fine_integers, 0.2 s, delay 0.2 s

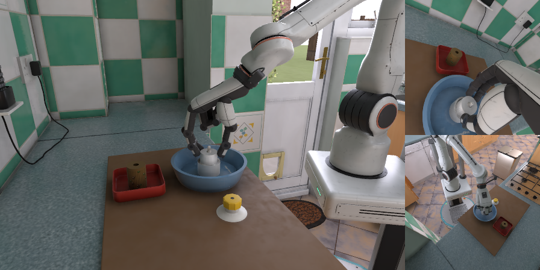R 498 179 91, 0 1 -100, 99 -15 0, 40, tips 21 35 176, 34 97 178, 8 95 177, -15 61 79, -31 59 72. Base. Camera 417 819 375, 14 -92 -36, -99 -15 0
49763,17918,9051,-23761,-20423,-201,4000,2111,3465,17617,3380,9663,17801,805,9529,17702,-1460,6087,7915,-3122,5947,7196,0,0,0

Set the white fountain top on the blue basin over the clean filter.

48648,20097,13533,-23763,-20432,-211,5497,2110,2865,17616,3380,10474,17800,856,10393,17750,-1450,5768,8727,-3055,5690,7848,-6,-9,-1
